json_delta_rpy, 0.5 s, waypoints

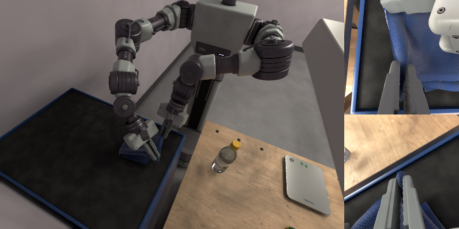R 712 -11 65, 22 67 -71, 95 -31 0, 7. L 618 -39 62, 49 -12 -86, -17 -98 4, 8. Camera 935 97 613, -62 -21 -76, -41 91 9

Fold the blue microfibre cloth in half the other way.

{"right": {"position": {"x": -1.7, "y": -0.3, "z": 123.4}, "rotation": {"roll": 0.1, "pitch": -0.2, "yaw": 0.0}, "grip": 0.04}, "left": {"position": {"x": -0.7, "y": 2.7, "z": 124.2}, "rotation": {"roll": -0.3, "pitch": 0.0, "yaw": 0.1}, "grip": 0.04}}
